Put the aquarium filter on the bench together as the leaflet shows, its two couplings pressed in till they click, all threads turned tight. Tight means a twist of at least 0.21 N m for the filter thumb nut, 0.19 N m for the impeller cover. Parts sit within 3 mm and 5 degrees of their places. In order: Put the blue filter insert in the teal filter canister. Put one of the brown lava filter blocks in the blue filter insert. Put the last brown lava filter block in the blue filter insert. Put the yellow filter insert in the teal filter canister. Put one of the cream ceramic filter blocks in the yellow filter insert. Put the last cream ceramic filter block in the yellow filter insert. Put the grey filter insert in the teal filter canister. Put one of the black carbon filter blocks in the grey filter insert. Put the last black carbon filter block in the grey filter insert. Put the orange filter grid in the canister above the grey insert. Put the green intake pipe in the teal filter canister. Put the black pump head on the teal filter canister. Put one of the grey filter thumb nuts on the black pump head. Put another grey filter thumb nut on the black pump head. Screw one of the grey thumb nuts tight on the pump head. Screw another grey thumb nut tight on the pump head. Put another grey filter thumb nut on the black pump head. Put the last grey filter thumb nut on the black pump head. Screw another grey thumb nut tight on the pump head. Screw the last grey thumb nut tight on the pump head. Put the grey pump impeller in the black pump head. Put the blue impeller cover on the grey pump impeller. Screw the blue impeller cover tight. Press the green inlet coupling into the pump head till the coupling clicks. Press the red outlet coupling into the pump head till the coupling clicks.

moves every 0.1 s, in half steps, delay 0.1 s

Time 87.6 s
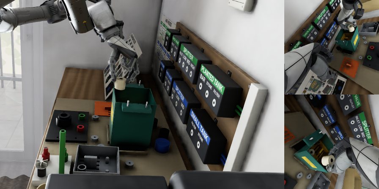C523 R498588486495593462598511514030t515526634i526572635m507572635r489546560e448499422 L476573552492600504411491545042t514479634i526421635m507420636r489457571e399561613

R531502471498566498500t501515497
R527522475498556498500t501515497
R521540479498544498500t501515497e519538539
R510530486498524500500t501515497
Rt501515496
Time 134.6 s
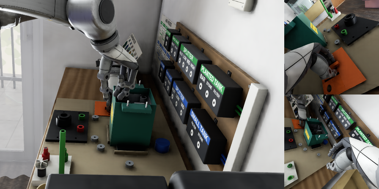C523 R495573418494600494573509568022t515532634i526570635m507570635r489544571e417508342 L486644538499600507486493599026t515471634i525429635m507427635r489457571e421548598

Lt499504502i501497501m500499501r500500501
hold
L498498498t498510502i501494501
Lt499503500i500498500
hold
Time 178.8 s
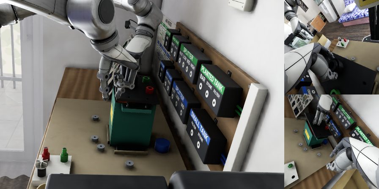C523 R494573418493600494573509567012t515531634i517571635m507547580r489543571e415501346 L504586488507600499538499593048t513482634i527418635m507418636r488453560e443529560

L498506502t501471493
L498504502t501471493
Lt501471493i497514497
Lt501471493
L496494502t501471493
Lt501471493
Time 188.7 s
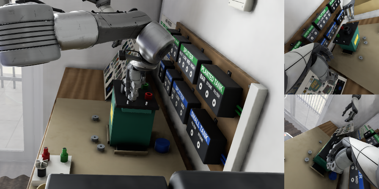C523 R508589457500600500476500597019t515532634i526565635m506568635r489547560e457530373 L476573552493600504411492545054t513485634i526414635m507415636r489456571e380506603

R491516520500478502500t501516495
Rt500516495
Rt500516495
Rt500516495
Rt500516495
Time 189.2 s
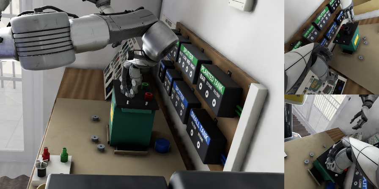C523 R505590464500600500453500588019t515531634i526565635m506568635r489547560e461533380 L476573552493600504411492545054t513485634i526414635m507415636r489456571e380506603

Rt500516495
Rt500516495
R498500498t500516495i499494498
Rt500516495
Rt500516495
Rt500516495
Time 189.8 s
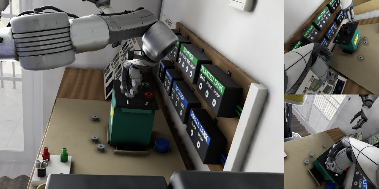C523 R505590464500600500453500588019t515531634i526565635m506568635r489547560e461533380 L476573552493600504411492545054t513485634i526414635m507415636r489456571e380506603

Rt500516495
R498504498500500498500t500516495
R496514498t500516495
R496518498t500516495
R498512498t500516495
R498508498t500516495
R496506498t500516496
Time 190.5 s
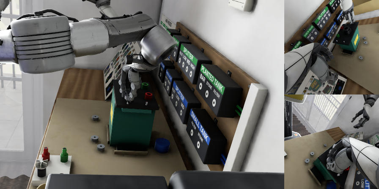C523 R505593464501600500453500588019t515531633i526565635m506568635r489547560e461535379 L476573552493600504411492545054t513485634i526414635m507415636r489456571e380506603

Rt500516496
R498500498t500516496
Rt500516495
Rt500516495
Rt500516495
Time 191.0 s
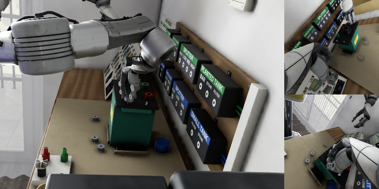C523 R505595464501600500453500588019t515531634i526565635m506568635r489547560e462535379 L476573552493600504411492545054t513485634i526414635m507415636r489456571e380506603

Rt500516495 L496514488500490500500t501497500i500504500m500504500
Rt500516495 L497540470500476498500t501495500i500505500m500505500e524510501
Rt500516495 L496568452500464496500e542520499
Rt500516495m500490496 L494590436498452496500t500494500i499503500m500503499e566530496
Rt500516495 L492602426498446494500t500500501i500501500m500500499
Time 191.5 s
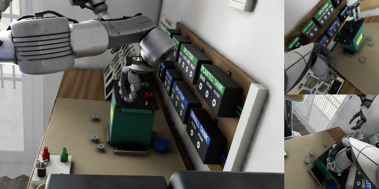C523 R505594464501600500453500588019t515531634i526565635m506568635r489547560e462535379 L476582547493600503405492530046t513481634i526418635m507419636r489456571e384508603

Rt500516495 L492604422498444492500t500498500i500502500m500501500
Rt500516495 L494604422498444492500t500501500i500499500m500499501
Rt500516495 L494604422498444494500i500499500
Rt500516495 L492604424500446494500i500499500e639554408
Rt500516495 L494604426500446494500e634562390
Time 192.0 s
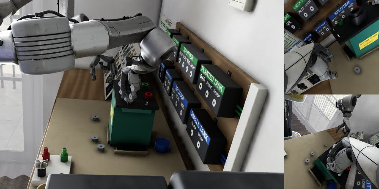C523 R505595464501600500453500588019t515531634i526565635m507568635r489547560e462535379 L475610526497600500403497478043t514479634i526419635m507419636r489456571e414519592

Rt500516495 L494598438500454494500e609570401
Rt499516496 L495588460500470496500e574570432
Rt499516496 L497562482500486498500
Rt499516496 L496528494
Rt499516495
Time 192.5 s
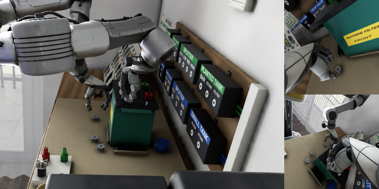C523 R505595463500600500453500588019t515531634i526565635m507568635r489547560e462535379 L475635513501600500416501446044t514479634i526419635m507419636r489456571e439535571

Rt499516495
Rt500516495
Rt499516495 L498508500t500498500i500501500m500502499
Rt499516496 L498526500502498502500t501492499i500504500m500505499r500500499
Rt499516496 L496536500t500498500i500501500m500502500r500501500
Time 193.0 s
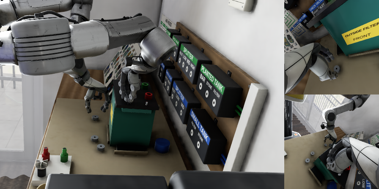C523 R505594463501600500453500588019t515532634i526565635m507568635r489547560e462535379 L474637513501600500416501446043t514479634i526419635m507420636r489456571e440536571

Rt499516496 L496536500i500501500
Rt499516495 L496526500r500500501
Rt499516495 L498512500m500499500e504508496
Rt499516495
Rt499516495
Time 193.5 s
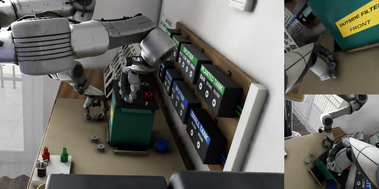C523 R505595463501600500453500588019t515532634i526565635m507568635r489547560e461535379 L474645513500600501416500445039t514477634i526421635m507422635r489457572e442543569

Rt499516496
Rt499516496 Lt501496500i500504500m500504500
Rt499516496 Lt501495500i500505500m500505500
Rt500516495 Lt501495500i500505500m500505500
Rt500516495 Lt501496500i500505500m500505500
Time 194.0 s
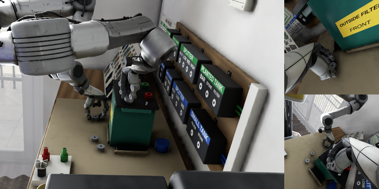C523 R505594463501600500453500588019t515531634i526565635m507568635r489547560e461535379 L474645513500600501416500445033t515474634i526425635m507425635r489457572e442542569

Rt500516495 Lt501496500i500505500m500505500
Rt499516495 Lt501496500i500505500m500505500
Rt499516495 Lt501496500i500505500m500505500
Rt499516495 Lt500501500i500503500m500501500
Rt499516495 Lt500494498i499503499m500503498r500500499
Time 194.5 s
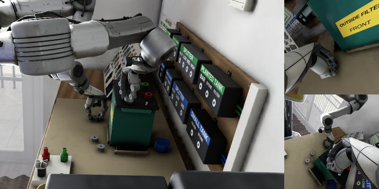C523 R505594463501600500453500588019t515532634i526565635m507568635r489547560e461535379 L474645513500600501416500445022t515469635i526432636m507431636r489457572e442542569

Rt499516496 Lt501486496i499505498m499506497r500500497
Rt499516496 Lt502481494i499507497m499508496r500500497
Rt499516496i498494499 Lt501483495r500500497
Rt499516495 L498482500t501484495i499508497m500508497r500500497
Rt499516495 L498450500t501485496r500500497
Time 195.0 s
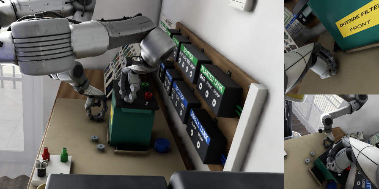C523 R505594463501600500453500588019t515531634i526565635m507568635r489547560e461535379 L474645513500600501416500445019t516467633i526432635m506432634r489457568e442542569

Rt499516495 L498424500t501484496m500507498r500500497e480442509
Rt499511497i500496499m500492497 L498412500t501484496r500499497e474428509
Rt499511497 L498408498t501484496r500499497e472430507
Rt499511497 L498406498500500502500t501485495r500499497e468432507
Rt499511497 L498406500t501485495i498509498e464434507
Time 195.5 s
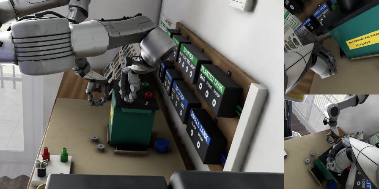C523 R505594463500600500453500588019t515531634i526565636m507568635r489547560e462535379 L474625513500600500416501445018t516467634i526432635m506433635r489456563e436527572

Rt499511497i499496498 L498406500t501485495r500499498e462436507
Rt499511497 L502406498500498500500t501485495e462440501
Rt499511497 L508406498500492500500t500485495r500498499e464444495
Rt499511497 L528420499502478500500t500485496e483454475
Rt499511497 L556444500502456500500t500485496i498510497e514472448
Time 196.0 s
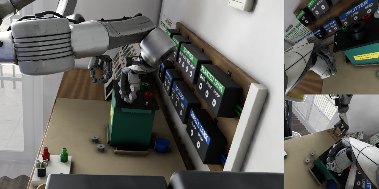C523 R505595463500600500453500588019t515531634i526565635m507568635r489547560e462535379 L475600512500600500418500443018t516467634i526432636m506433635r489454560e425509573

Rt499512497 L574464500502442500500t500485496e534488429
Rt499512497 L578474500502436500500t500485496
Rt499511497 L578478500502436500500t500485496
Rt499512497m499491496 L578480502502436498500t500485495
Rt499514496i499495499 L578480502502436498500t500485495
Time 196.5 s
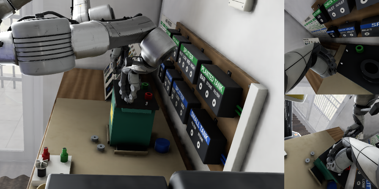C523 R505595463500600500453500588019t515531634i526565635m507568635r489547560e462535379 L494589513499600500457499410018t516467634i526432636m506433635r489453560e432506556

Rt499511497i499496499 L578480502502438498500t500485495m500505498
Rt499511497m500492497 L568496502502444498500t500485495
Rt499511497 L552524502502456498500t500484495
Rt499513496m499491496 L532530503502472496500t500485496
Rt499515496i499495499m499490496 L512516502t500485496
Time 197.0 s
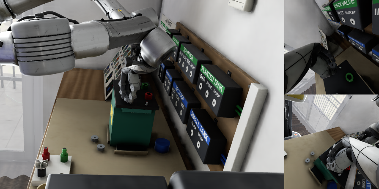C523 R505594463501600500453500588019t515531634i526565635m507568635r489547560e461535379 L513588513498600500509500400018t516467634i526432636m506433635r489453560e444517536

Rt499516495i499493498m499489495 L500502502502498498500t500485496
Rt499516495 Lt500484495
Rt499516495 Lt500484495
Rt499516495i499494498 L498504502t500484495
Rt499516495 L496508502t499485496
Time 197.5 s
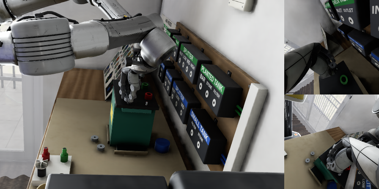C523 R505594463501600500453500588019t516532634i526565635m507568635r489547560e461535379 L515590513500600501514501401018t516467634i526432636m506433635r489453560e445519534

Rt499516495 L496510502498500498500t499485496e504506496
Rt499516495 L496510502t499485496
Rt499516495 L496510502t499484495
Rt499516495 L496510502t499484495
Rt499516495 L496506502t499484495
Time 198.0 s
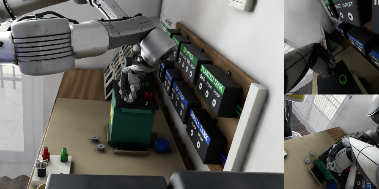C523 R505594463501600500453500588019t516532634i526565635m507568635r489547560e461535379 L515593513500600500514500401018t516467634i526432635m506433635r489453560e445520535

Rt499515495 L496504502t499487496i498508497m500505498
Rt499515495 L498506500t499485496i498509497m500506498
Rt499516496 Lt499484495
Rt499516496 Lt499484495
Rt499516496 Lt499484495
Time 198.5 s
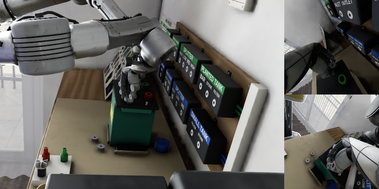C523 R505594463501600500453500588019t516532634i526565635m507568635r489547560e462535379 L515594514501600500514500401018t516467634i526433635m506433635r489453560e446520535

Rt499516495 L496504502t499485495
Rt499516495 Lt499485495
Rt499516495 Lt499485495
Rt499516495 Lt499485495
Rt499516495 L500502500t499485496
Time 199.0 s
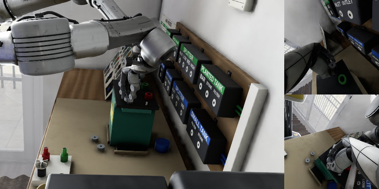C523 R505594463501600500453500588019t515532634i526565635m507568635r489547560e462535379 L515594514501600500514500401018t516467633i526433635m506433635r489453560e446520535

Rt499516495 L500500502t498485496i498510497
Rt499516495 Lt498485496
Rt499516495 L496502504t498484495
Rt499516495 L494502502t498484495i498509497m501505498
Rt499516495 Lt498484495
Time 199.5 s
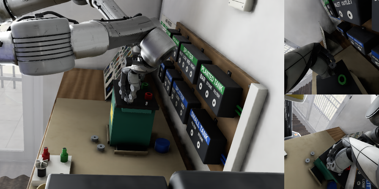C523 R505594463501600500453500588019t516532634i526565635m507568635r489547560e462535379 L515594514500600500514500401018t516468634i526433635m506433635r489453560e446520535

Rt499516495 L494502500t498484495
Rt499516495 L494502498t498484495
Rt499516495 L496502498t498484496
Rt499516495 L500498498t498487496i498508497m500504499
Rt499516495 L502496500t497489497i498507498m500503499
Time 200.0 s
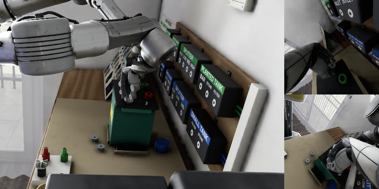C523 R505594463500600500453500588019t516532634i526565635m507568635r489547560e461535379 L515594513500600500514500401019t516468634i526433635m507432635r489453560e446520535

Rt499516495 Lt497489497m500504499
Rt498516495 L502498502t498487496i498509497m500505498
Rt498516495 L502498504t498485496i498510497m500506498
Rt498516496 L498498506t498485496
Rt498516496 L496498506t498484495
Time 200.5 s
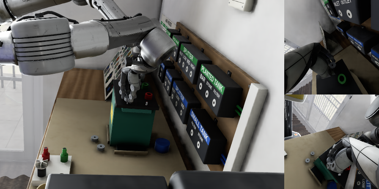C523 R505594463501600500453500588019t515532634i526565635m507568635r489547560e461535379 L515594513500600500514500401019t516468634i525432635m507432635r489453560e446521534

Rt498516495 L494498504t498484495
Rt498516495 L494498502t498484495i499509497
Rt498516495 L494498500t498484495
Rt498515495 L494498498t498484495
Rt498515495 L498498496t497489497i498507498m500503499
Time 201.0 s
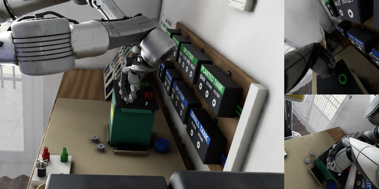C523 R505594463500600500453500588019t515532634i526565635m507568635r489547560e461535379 L514594514500600500514500401019t516468634i526433635m507433635r489453560e446520535

Rt498516495 L500498496t497490497
Rt498516496 L502498498t497490497
Rt498516496 L504498502t497489497m500505499
Rt498516495 L502498504t497487496i499509497m500506498
Rt498516495 L500500504t497485496i499510497
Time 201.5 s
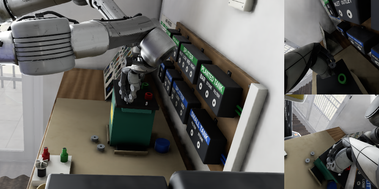C523 R505594463501600500453500588019t515532634i526565635m507568635r489547560e461535379 L515594513500600500514500401019t516467634i525432636m507432635r489453560e446521534

Rt498516495 L496500502t497484496m500506498
Rt498516495 L496502502t497484495
Rt498516495 Lt497484495
Rt498516495 Lt497484495
Rt498516495 L498500502t497485495
